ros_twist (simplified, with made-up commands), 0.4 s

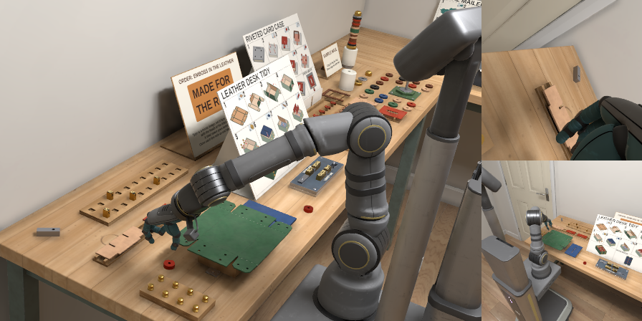R 426 194 72, 3 -25 -97, 99 17 -1, 24, tips 13 14 105, 13 65 105, 5 37 63. Base. Camera -196 1185 887, 38 -80 -46, -87 -48 12

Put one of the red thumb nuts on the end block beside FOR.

twist: {linear: {x: -0.012, y: -0.026, z: -0.076}, angular: {x: -0.14, y: -0.02, z: -0.26}}
gripper: {position: 0.024}
thumb: {thumb_x: 0.000, thumb_y: 0.000, thumb_z: 0.000}
index: {index_x: 0.000, index_y: 0.000, index_z: 0.000}
middle: {middle_x: 0.000, middle_y: 0.000, middle_z: 0.000}
cmd_vel: {linear: {x: 0.000, y: 0.000}, angular: {z: 0.000}}
